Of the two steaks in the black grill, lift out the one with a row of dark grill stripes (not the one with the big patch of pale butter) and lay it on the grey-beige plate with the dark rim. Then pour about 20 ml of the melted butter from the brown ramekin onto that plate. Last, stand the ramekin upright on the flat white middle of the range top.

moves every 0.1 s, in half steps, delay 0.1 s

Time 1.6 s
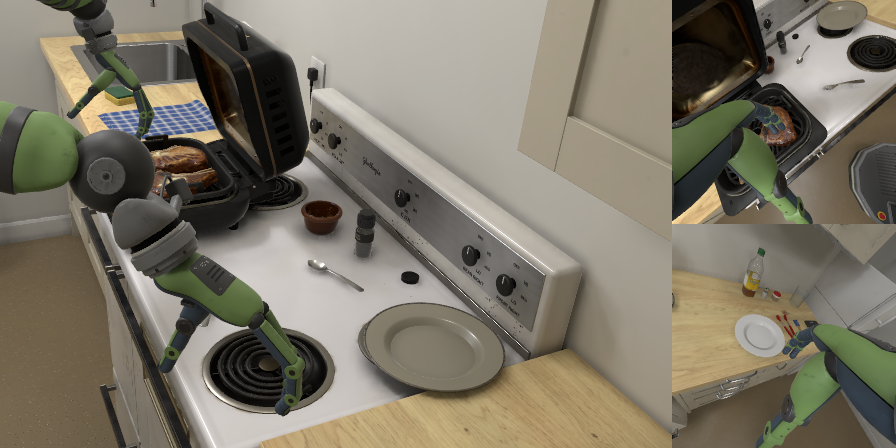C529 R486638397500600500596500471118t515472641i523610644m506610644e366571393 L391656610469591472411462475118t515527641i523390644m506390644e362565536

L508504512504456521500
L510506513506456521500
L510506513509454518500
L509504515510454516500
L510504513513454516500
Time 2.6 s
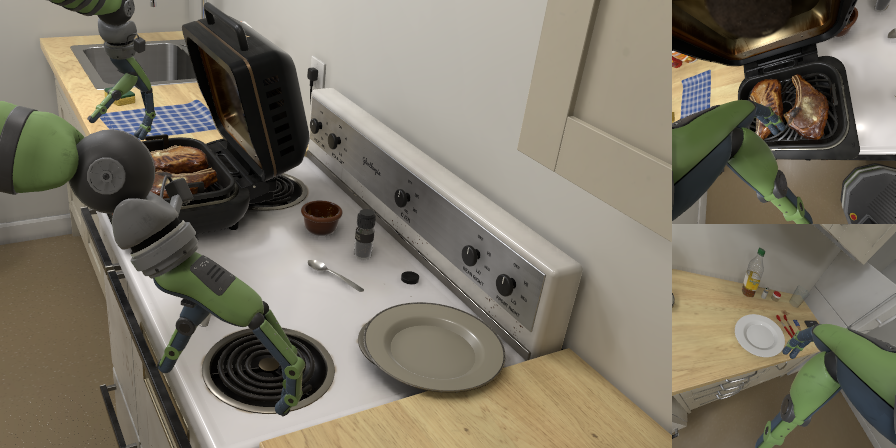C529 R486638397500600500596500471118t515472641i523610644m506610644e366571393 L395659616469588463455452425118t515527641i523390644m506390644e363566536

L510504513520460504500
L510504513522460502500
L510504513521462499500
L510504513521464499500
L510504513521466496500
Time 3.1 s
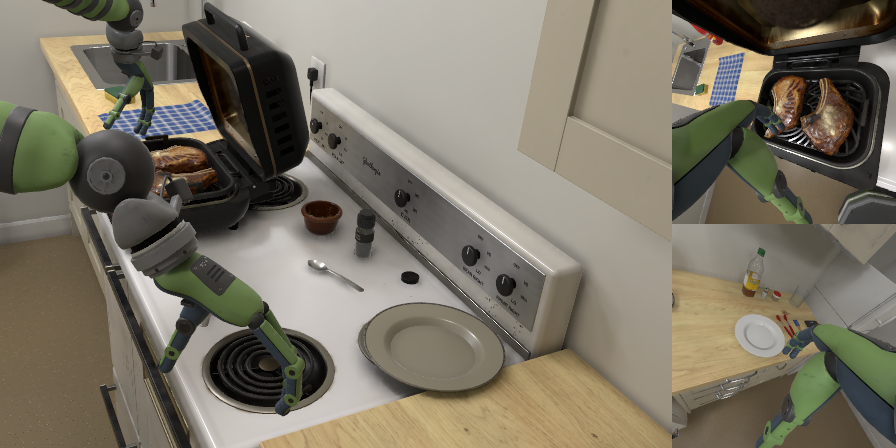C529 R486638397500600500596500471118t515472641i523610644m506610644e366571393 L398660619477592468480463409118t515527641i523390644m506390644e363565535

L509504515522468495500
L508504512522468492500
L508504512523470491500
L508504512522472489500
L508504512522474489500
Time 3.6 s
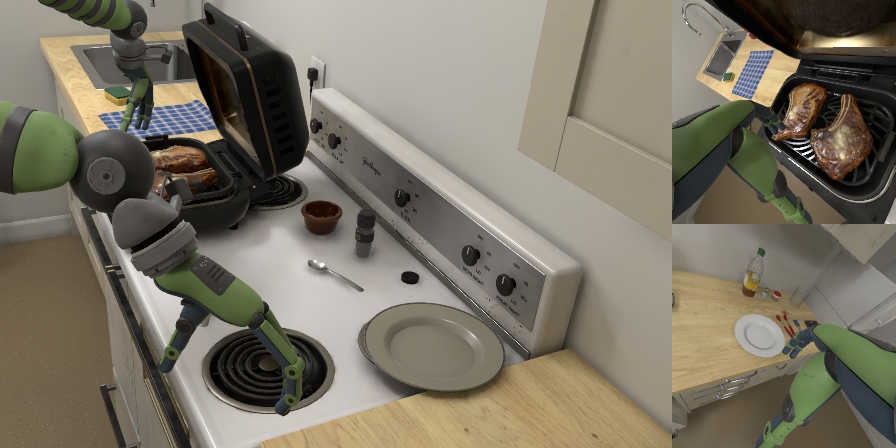C529 R486638397500600500596500471118t515472641i523610644m506610644e366571393 L401662623487597478500478402118t515527641i523390644m506390644e362564533

L508504512520476488500
L508504512520478485500
L507504511518480484500
L507504511517480483500
L508506509515482484500
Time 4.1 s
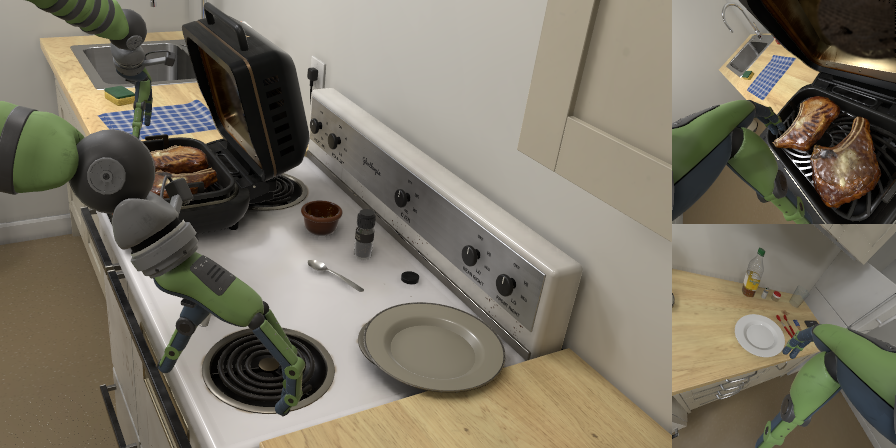C529 R486638397500600500596500471118t515472641i523610644m506610644e366571393 L404663626499600490515491402118t515527641i523390644m506390644e362564532

L507506511514482483500
L507506511514484483500
L504504511512486482500
L505504509512488482500
L506504508511488483500
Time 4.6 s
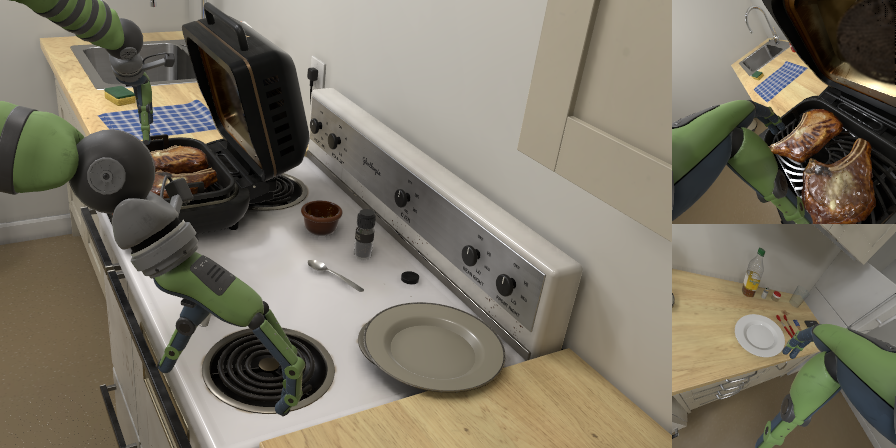C529 R486638397500600500596500471118t515472641i523610644m506610644e366571393 L407665629511599501526498403118t515527641i523390644m506390644e362564531

L503502505509490486500
hold
hold
L498498499
hold
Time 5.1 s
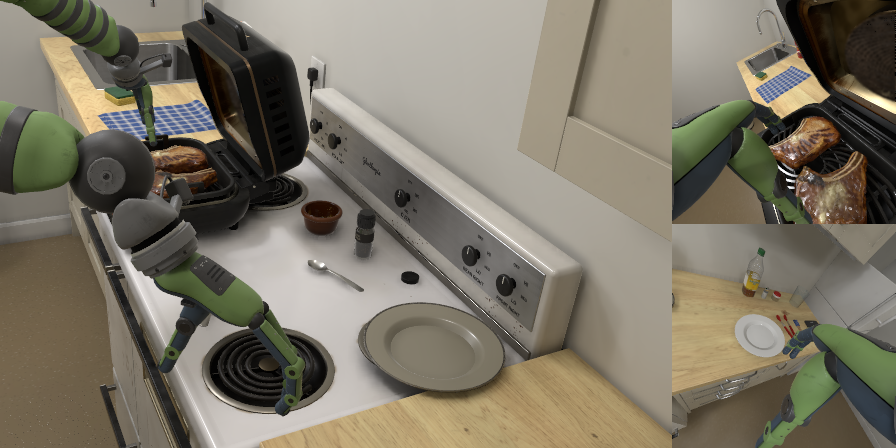C529 R486638397500600500596500471118t515472641i523610644m506610644e366571393 L408665631518598506531500405118t515527641i523390644m506390644e362563530

hold
L500506510500496500500t500497501i500503500m500503500
L504514524500488500500i500502500m500501500
L510530544501478498500t500493502i500505501m500503500
L516542560501470498500t500499500i500502500
L520552573501464498500t500501500
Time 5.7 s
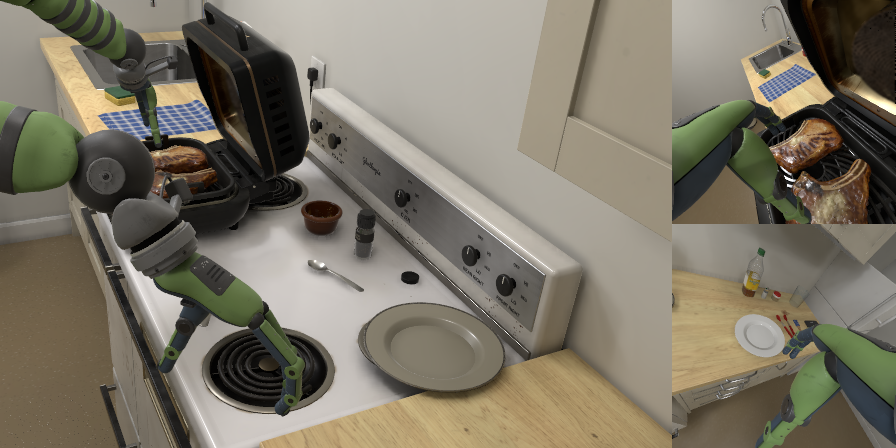C529 R486638397500600500596500471118t515472641i523610644m506610644e366571393 L410669636518598508540500408113t515522643i523394644m506393644e365566537

L524558579501462498500
L523562576501464498500
L518566564501468498500e540560584
L510568542501478498500
L504566521
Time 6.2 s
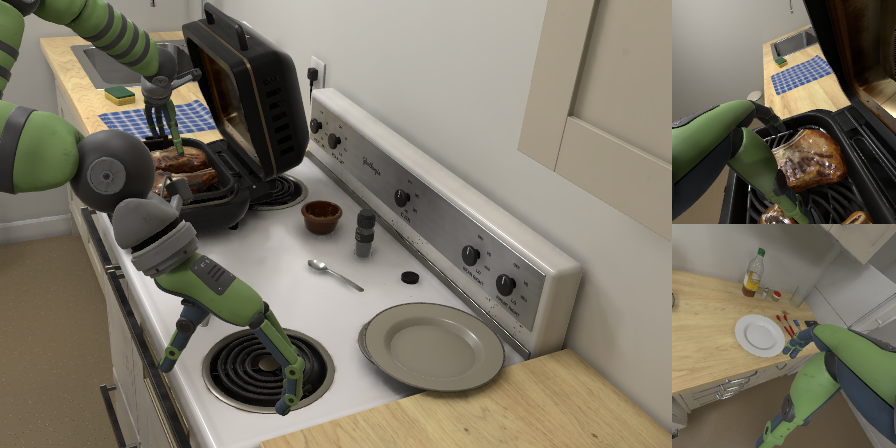C529 R486638398500600500596500471118t515472641i523610644m506610644e366571393 L415683651516598512560500420116t515524642i523394644m506393644e374578555

L499560507
L497550500
L497542497
L497534497
L497522497
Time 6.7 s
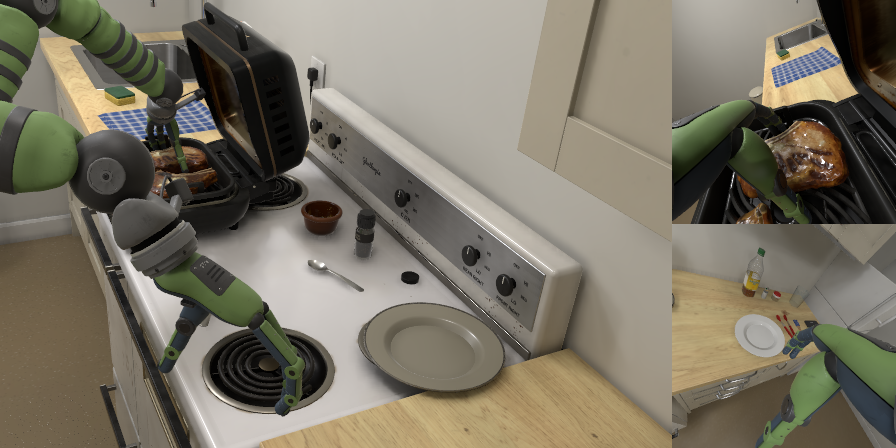C529 R486638397500600500596500471118t515472641i523610644m506610644e366571393 L415693652516598512562500421116t515524642i523394644m506393644e377582560

hold
hold
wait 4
L496494499
hold
hold
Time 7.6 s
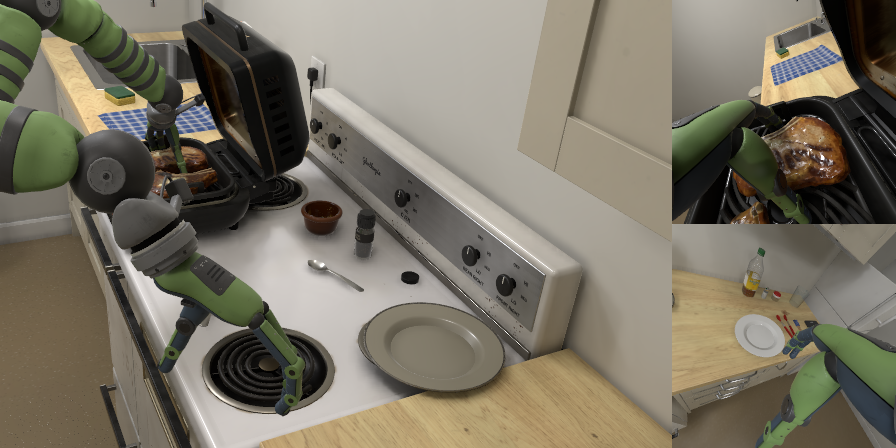C529 R486638397500600500596500471118t515472641i523610644m506610644e366571393 L415695652516598512561500421116t515524642i523394644m506393644e377583560

hold
hold
Lt500498500i501509501m500509500
Li503510501m501509500
Lt500498501i503510501m502505502
Lt500498501i499500499m500509500
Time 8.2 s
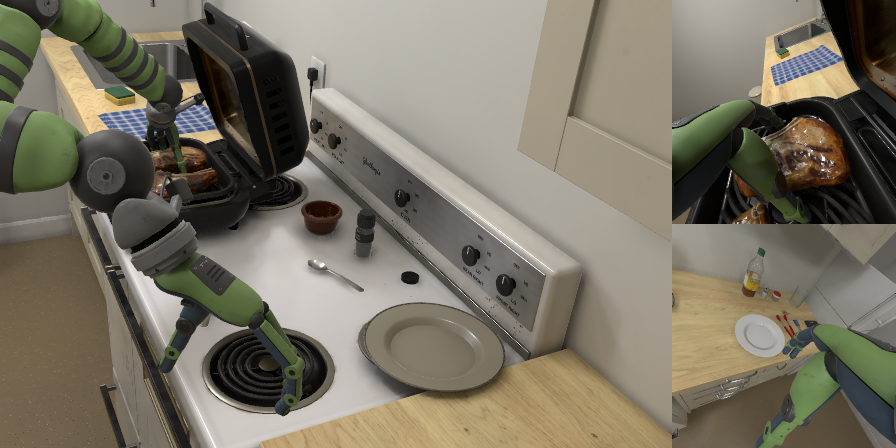C529 R486638397500600500596500471118t515472641i523610644m506610644e366571393 L414695652516598512562500421105t515522642i526402645m507401644e377583560

Lt501489504m498509500
Lt502486504i498502499m497509499
Lt502485504i500509501m497509499
Lt502484503i503508501m497509499
Lt502486502i503510500m497509498
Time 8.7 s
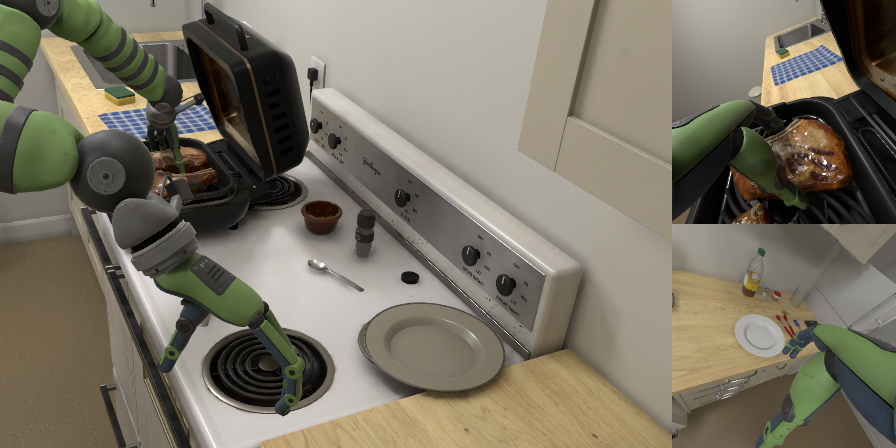C529 R486638397500600500596500471118t515472641i523610644m506610644e366571393 L414695652516598512561500421085t517509647i524406644m503411644e377583560

Li503510500m498509498
Lt501487502i501509500
Lt500485503i500507500m500509499
Lt499488504
hold
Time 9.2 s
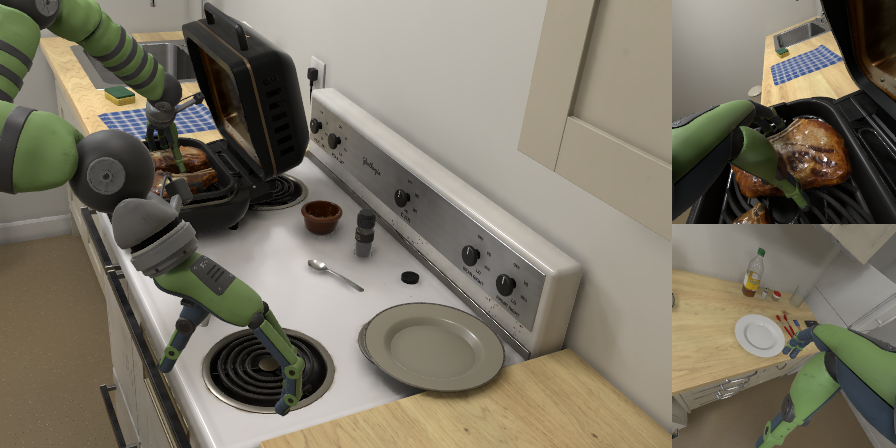C529 R486638397500600500596500471118t515472641i523610644m506610644e366571393 L414694652517598512561499421085t519509647i526406645m502411644e377582560

L495490496i500508500
L492472494
L486444491t499489502
L480412489
L482390478503502500500
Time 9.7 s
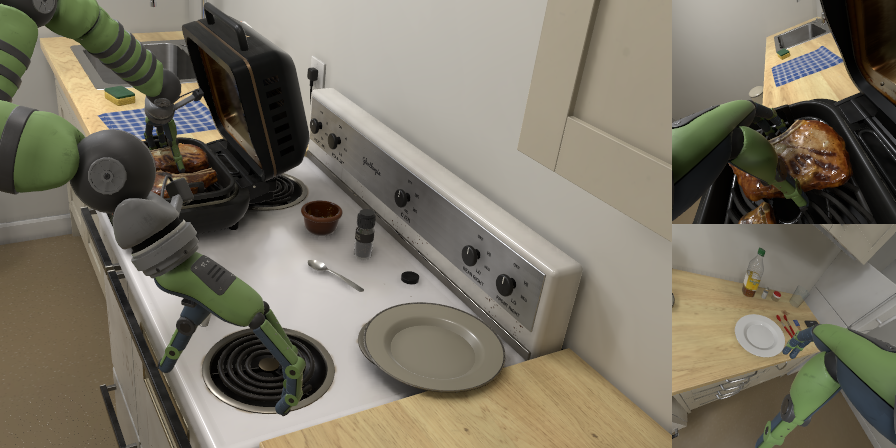C529 R486638398500600500596500471118t515472641i523610644m506610644e366571392 L413688651516598512561500421078t517506647i526411645m502414644e375579557

L493394455502508501500m500506499
L513418430500516500500t500497501i500501500
L535450407500522500500
L533476421500520500500
L522492451
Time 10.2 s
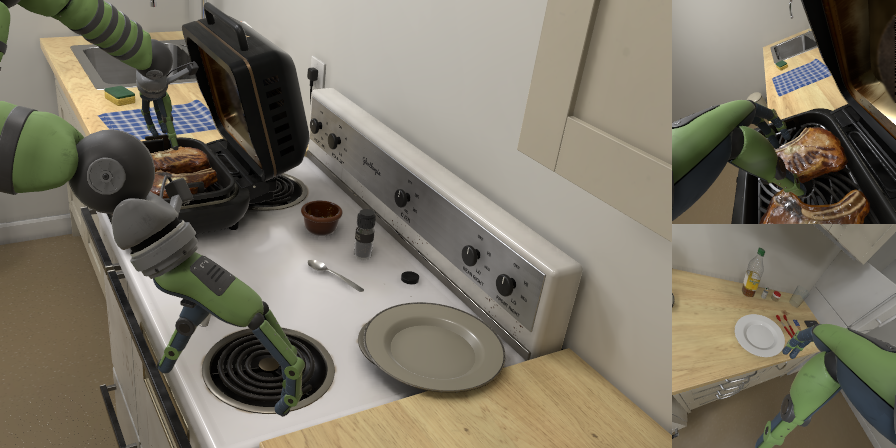C529 R486638397500600500596500471118t515472641i523610644m506610644e366571393 L416673638518598512553500415065t517498649i526414645m502420643e369570543

hold
hold
hold
hold
R497498497 Lt500503499i497490500m503491501
hold
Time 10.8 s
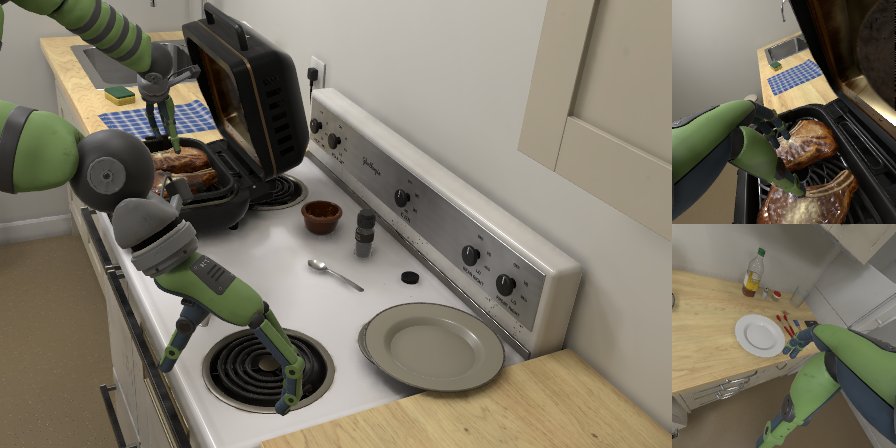C529 R486638397500600500596500471118t515472641i523610644m506610644e366571393 L417673636518598511551500414066t517498649i526414645m502420643e369569542

Li497490499m503491501
Lt500502500i499491499m502491501
Li499491499m501491501
Li500491499m501491500
Lt499503499i500491498m500491500
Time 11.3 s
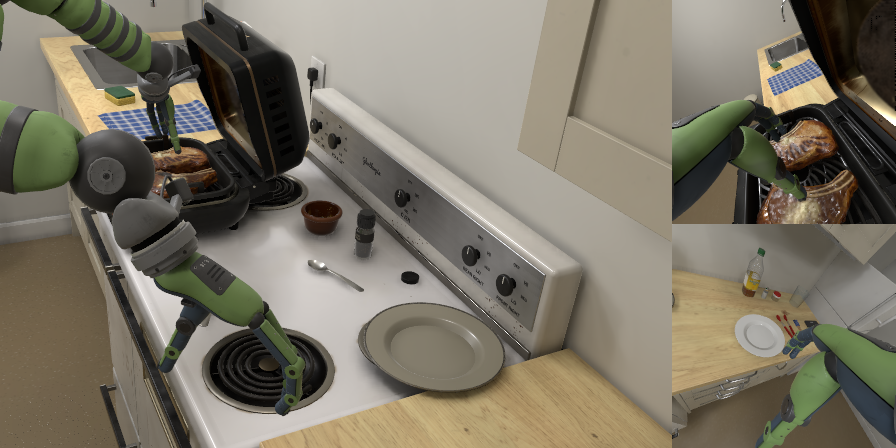C529 R486638397500600500596500471118t515472641i523610644m506610644e366571393 L417673636518598511551500414086t517502649i523397644m506403645e369569542

Lt499503499i501491498m500491500
Li501493498m500491499
Lt500502500i500495499m500491499
Li500497500m500491499
hold
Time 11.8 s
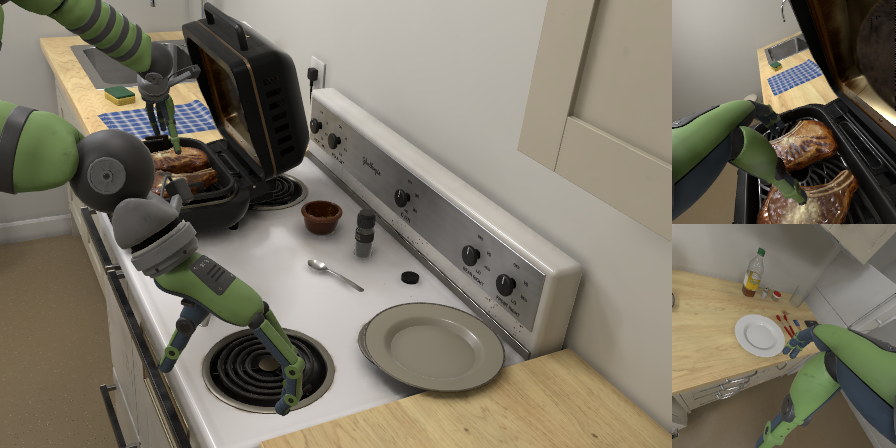C529 R486638398500600500596500471118t515472641i523610644m506610644e366571393 L417673636518598511551500414103t516505648i523385641m506389644e369569542

Lt500502499i500498500m500496500
Lt500504499i500497500
L498502506502498501500t499507498i500497500
L496512520502492501500t499510497i500498500m500499500
L496526543503484503500t499509497
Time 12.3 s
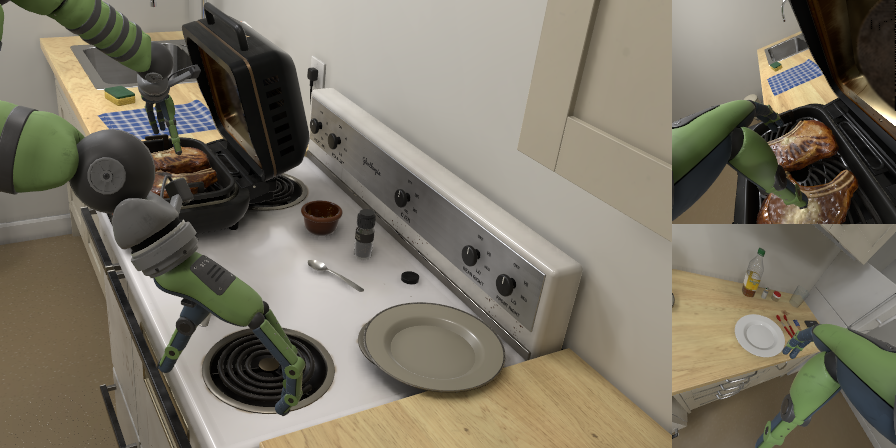C529 R486638397500600500596500471118t515472641i523610644m506610644e366571393 L417673637517598511552501414114t516511646i524381641m506384644e369570543

L494542567506476502500t499509497
L494556570507474504500
L494568555506480502500
L496568530503488503500
L495560512
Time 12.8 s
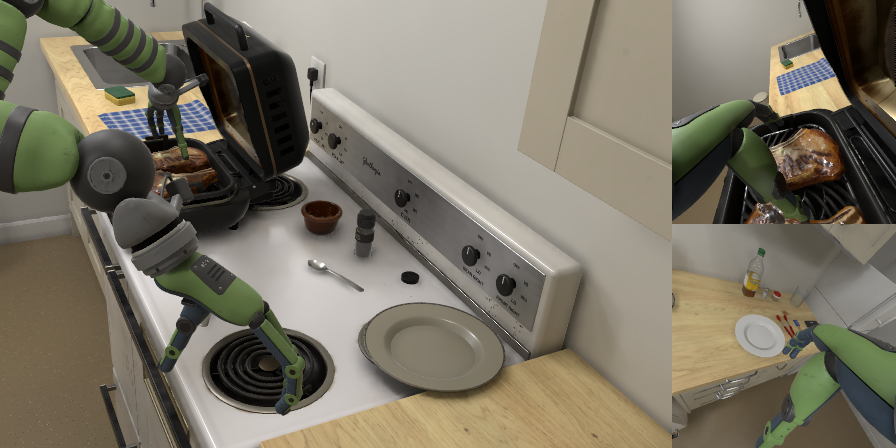C529 R486638398500600500596500471118t515472641i523610644m506610644e366571393 L417684649513598517564504423118t515522643i524380641m506383644e377579555

L497550503t500499500
L498542499
L497534497t500498500
hold
Lt500499500
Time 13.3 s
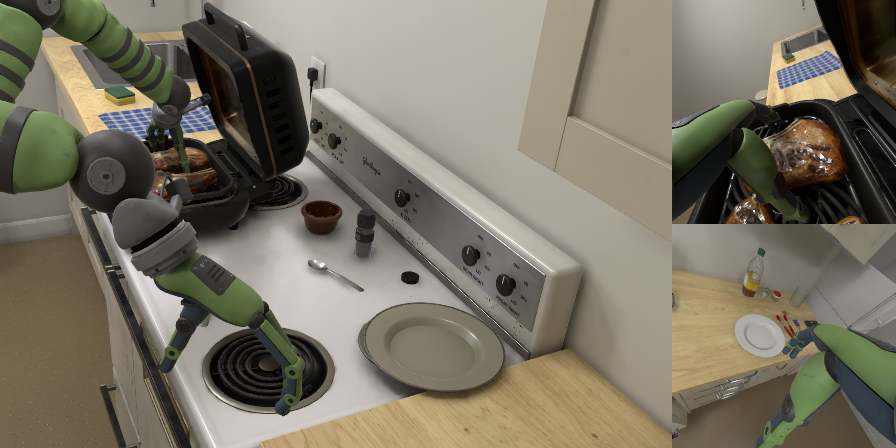C529 R486638398500600500596500471118t515472641i523610644m506610644e366571393 L417694650512598517565505424118t515520643i524380641m506383644e379582559

hold
hold
Lt500498501i500511503m500511501
Li502511503m501511501
Lt500498501i505511503m502511501
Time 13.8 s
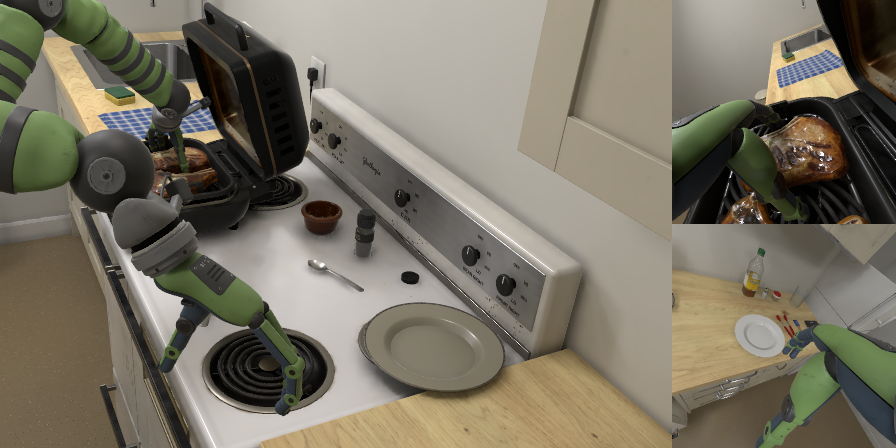C529 R486638398500600500596500471118t515472641i523610644m506610644e366571393 L416694649512598517565505424113t515518643i524389644m506392645e379582559

Lt500497501i504511502m502511500
Lt501488503i504511502m499511500
Lt502486504i501511502m496511500
Lt502487503i499511501m496510499
Lt502486502i498511501m496510499
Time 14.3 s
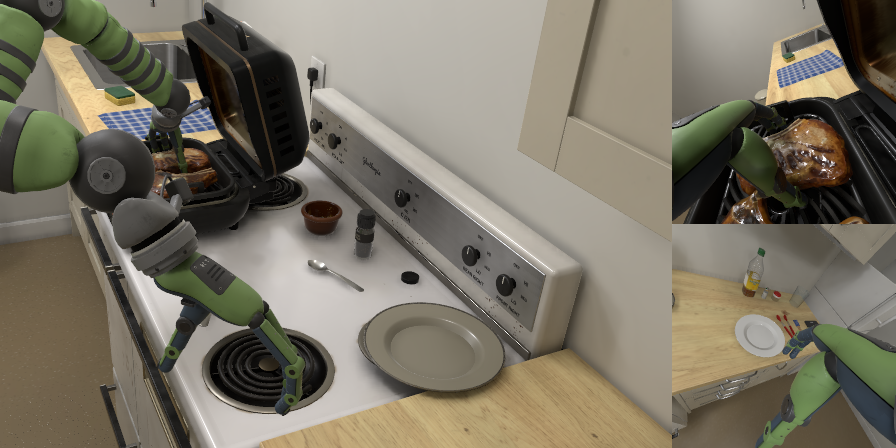C529 R486638398500600500596500471118t515472641i523610644m506610644e366571393 L416694650512598517565505424085t516505647i529403646m504407645e379582559

Lt502485502i497510501m497510499
Li497510500m498510498
Lm499510499
Li499511500m500510498
Lt500485503
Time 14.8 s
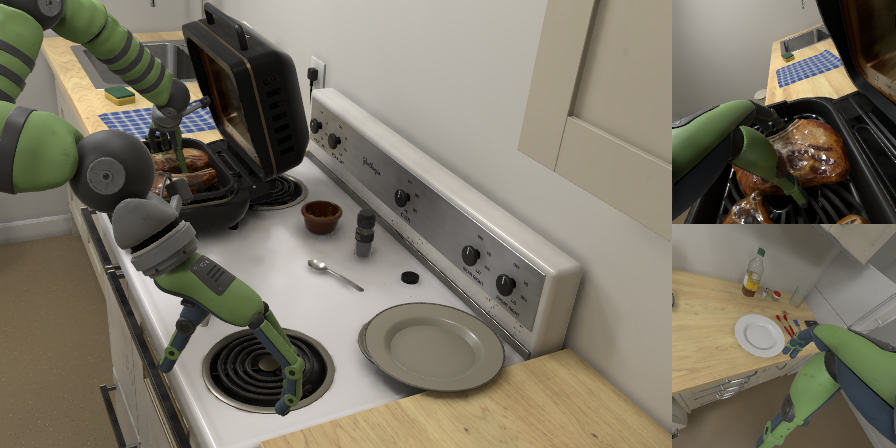C529 R486638397500600500596500471118t515472641i523610644m506610644e366571393 L417694649513598517564504424086t518507647i526403646m501408645e379582559

Lt499486503
L497494500
L497482500
L496466502
L495446503
L495434503
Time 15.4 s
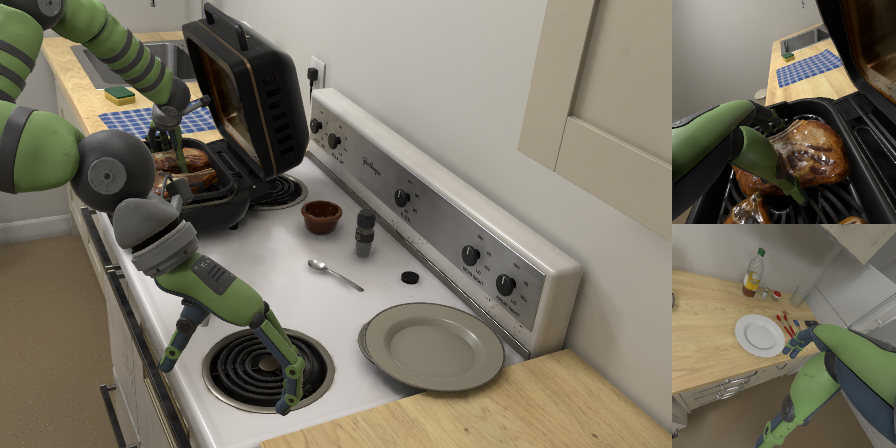C529 R486638398500600500596500471118t515472641i523610644m506610644e366571393 L417692650513598517565505424084t517506647i526404646m501408644e378581557

L493430502
L494446501
L494464501
hold
hold
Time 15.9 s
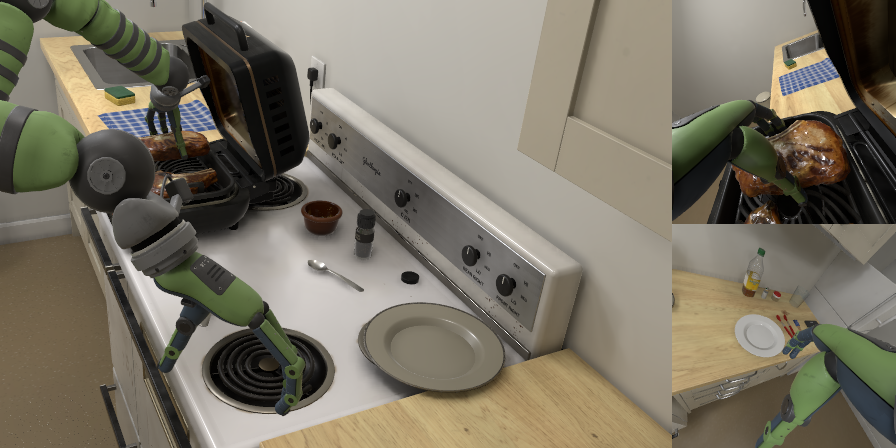C529 R486638397500600500596500471118t515472641i523610644m506610644e366571393 L416682650513598517565505424084t517506647i526404646m501408644e376578554

hold
L497484487
L497472475
L498454452503502500500
L502444432503506500500
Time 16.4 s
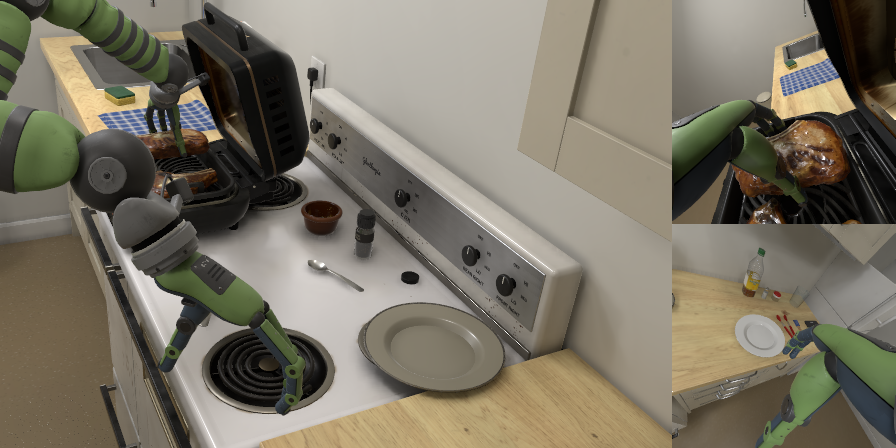C529 R486638398500600500596500471118t515472641i523610644m506610644e366571393 L416679648513598517565505424084t517506647i526404646m501408644e375576551

L516450407500514500500
L533460390500522500500
L549476380499530502500
L559484375500536500500
L563490373500538500500
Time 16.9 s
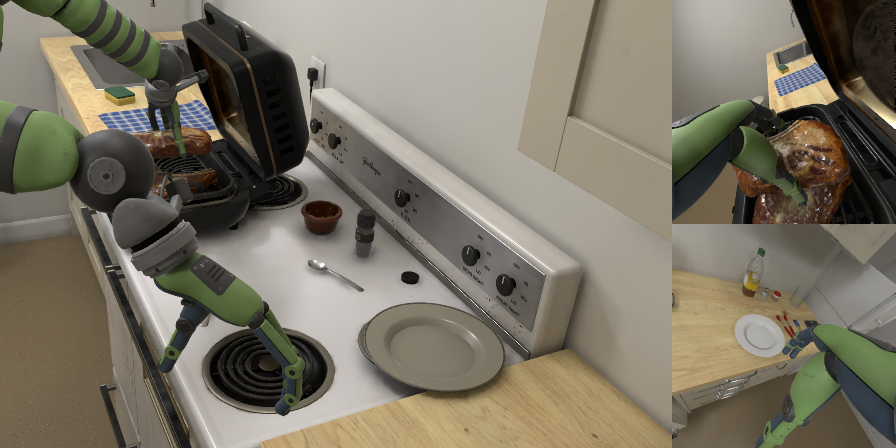C529 R486638397500600500596500471118t515472641i523610644m506610644e366571393 L423672627515598516552506415084t517506647i526404646m501408644e368568539

L564492374500538500500
L570494376500538500500
L575496380499538502500
L579498384497538500500
L587500388497538500500
